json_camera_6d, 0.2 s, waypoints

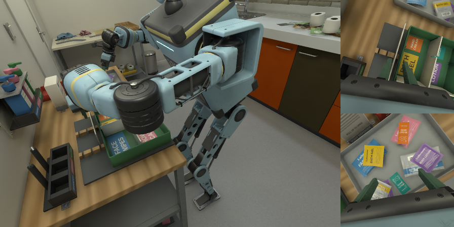R -401 -259 1124, -34 78 52, -8 -58 81, 110. L -330 0 757, -15 54 83, 83 -38 40, 30. Base. Camera 1352, -9 -80 -59
{"right": {"position": [-0.401, -0.259, 1.124], "rotation": [-0.938, -0.231, -0.257, -0.081, -0.575, 0.814], "gripper": 0.110}, "left": {"position": [-0.330, 0.000, 0.757], "rotation": [-0.531, -0.751, 0.391, 0.834, -0.383, 0.397], "gripper": 0.030}, "base": [0.000, 0.000, 0.000]}

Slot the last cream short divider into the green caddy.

{"right": {"position": [-0.401, -0.259, 1.124], "rotation": [-0.938, -0.231, -0.257, -0.081, -0.575, 0.814], "gripper": 0.110}, "left": {"position": [-0.336, 0.006, 0.759], "rotation": [-0.471, -0.777, 0.417, 0.874, -0.346, 0.341], "gripper": 0.030}, "base": [0.000, 0.000, 0.000]}
